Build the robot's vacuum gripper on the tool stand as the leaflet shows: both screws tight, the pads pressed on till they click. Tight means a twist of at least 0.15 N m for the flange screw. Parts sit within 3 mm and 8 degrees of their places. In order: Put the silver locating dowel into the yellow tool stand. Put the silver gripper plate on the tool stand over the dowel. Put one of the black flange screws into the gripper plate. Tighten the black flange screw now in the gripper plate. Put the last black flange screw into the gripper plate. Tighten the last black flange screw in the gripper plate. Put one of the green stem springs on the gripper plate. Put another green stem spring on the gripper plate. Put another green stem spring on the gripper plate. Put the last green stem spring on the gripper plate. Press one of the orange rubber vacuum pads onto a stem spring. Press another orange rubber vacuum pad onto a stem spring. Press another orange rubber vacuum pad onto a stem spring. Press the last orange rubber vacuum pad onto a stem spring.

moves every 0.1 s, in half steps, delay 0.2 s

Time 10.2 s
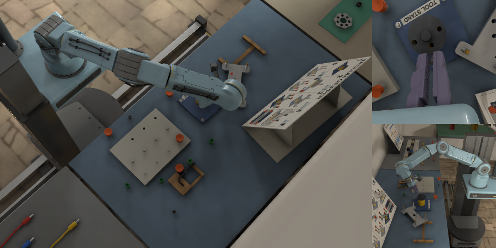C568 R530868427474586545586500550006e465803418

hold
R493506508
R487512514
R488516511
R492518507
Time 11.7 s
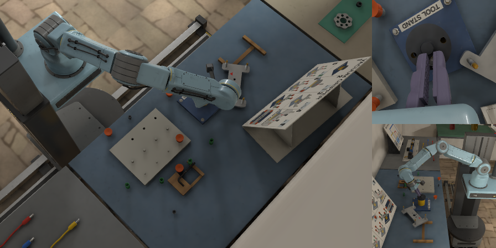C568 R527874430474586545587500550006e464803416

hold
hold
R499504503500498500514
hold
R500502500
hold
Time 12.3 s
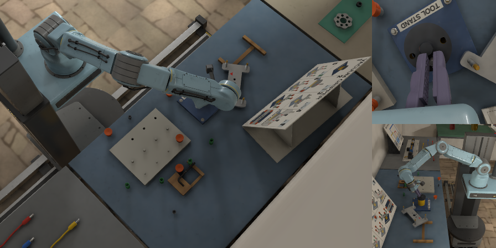C568 R527876430474586545586500551014e464804416

R505492497497502499500
R513478495497504499500
R532468505491514496512
R559468522479528491500
R578474541469538490523
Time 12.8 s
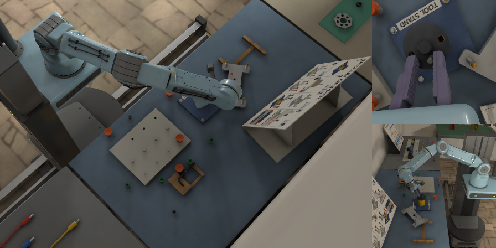C568 R529874430475586544587500550020e465803417

R594486548465546490500e538492570
R599506549460550491526e548510581
R594526548459552493500
R580544544463546496513
R555560528471534498500
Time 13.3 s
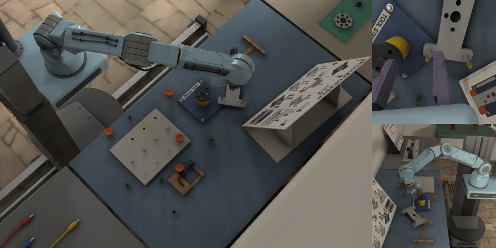C568 R553870441497598519599501510059e476803438

R530562513481522499500
R514548504490510499500
R503528498
R500510500
hold
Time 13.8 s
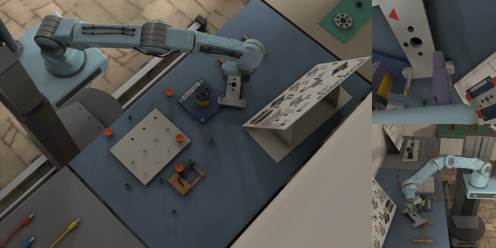C568 R563883447501600501599499487066e484813449

hold
R500500500500502500500
hold
hold
R500514500
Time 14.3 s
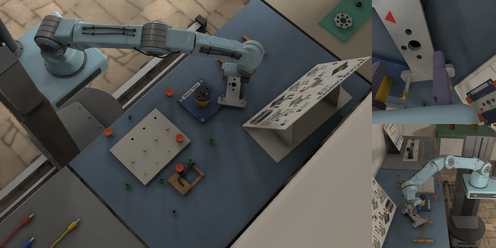C568 R563884447501600501599499487066e484813449

R500530500
R497538499497500499500
R496538500
R498530501
R500522500
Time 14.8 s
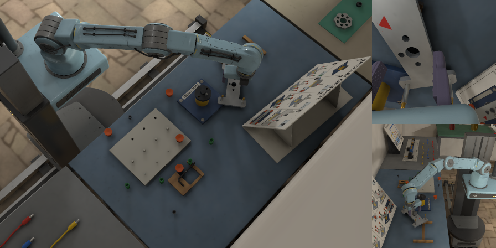C568 R563889447501600500599499486066e484814448

R500510500
hold
hold
R500500500500500500460
R500500500500500500460
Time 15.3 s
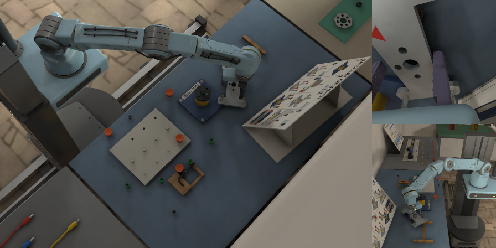C568 R563894447502600499599498486066e485816448

R500500500500500500460
R500500500500500500460
R500500500500500500490
R500500500500500500490
R500500500500500500490
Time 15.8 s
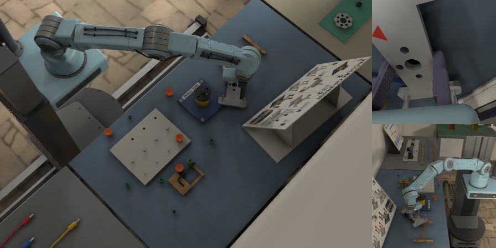C568 R563894447502600499599498486052e485816448

hold
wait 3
R497478499500498500500
R497458499500490500500e489476493
R491440496500472500500
R482436492501456502500
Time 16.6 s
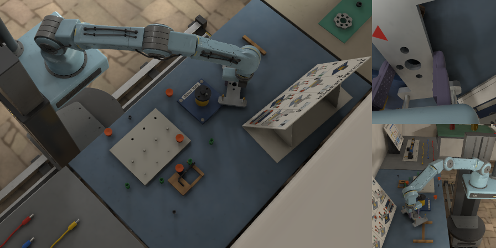C568 R563891447502600499599498488051e484815448

R477440492500446500500
R477452492500442500500
R477464492501444502500
R477466492501442502500
R474466492500442500500
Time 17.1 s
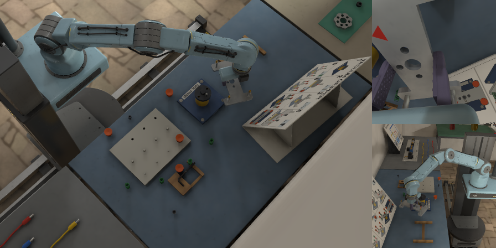C568 R558877445502600500594498534051e479804444

R473470490500442500500e478474473
R471474489498442501500
R471478489498442501500
R469480490500442500500
R465486488500442500500
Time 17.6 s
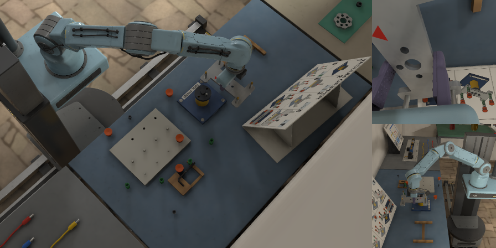C568 R550870442501600501562499579051e473796438

R463492487498442501500
R463496487498442501500
R462496485498444501500e471484468
R461496483500444500500e470486467
R462496485500442500500
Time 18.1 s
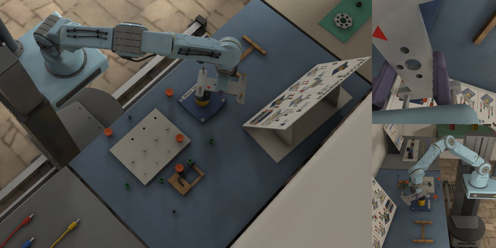C568 R540868438500600500505500600051e464789430

R463496487500442500500
R462498485497442499500
R462498485499442498500
R463500487500446500500
R467506487500452500500e475496473
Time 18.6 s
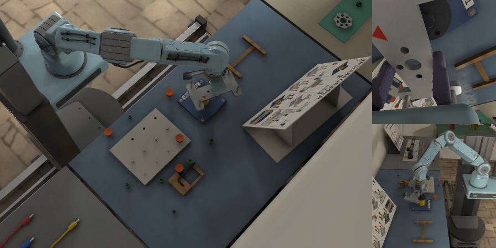C568 R529868434500600500451500587051e455784423

R476512491500466500500
R486516496500480500500
R496510500
R497502499499498498500
R499496498
